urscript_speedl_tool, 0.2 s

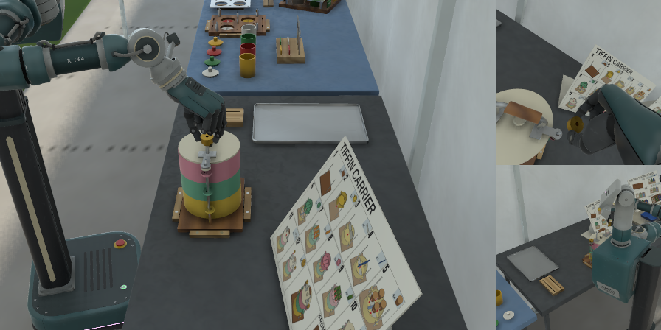R -92 614 976, 0 100 0, 98 0 -20, 11, tips 15 28 124, 15 64 125, 6 45 63, -11 43 56, -22 42 51. Base. Camera 867, -1 58 82, 100 1 0

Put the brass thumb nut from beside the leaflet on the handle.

speedl(in_tool([-0.014, -0.036, 0.021, -0.01, -0.03, -0.06]), a=5)
rq_move(255)
set_thumb([0.000, 0.000, 0.000])
set_index([0.000, 0.000, 0.000])
set_middle([0.000, 0.000, 0.000])
set_ring([0.000, 0.000, 0.000])
set_little([0.000, 0.000, 0.000])
set_base([-0.002, 0.000, 0.00])
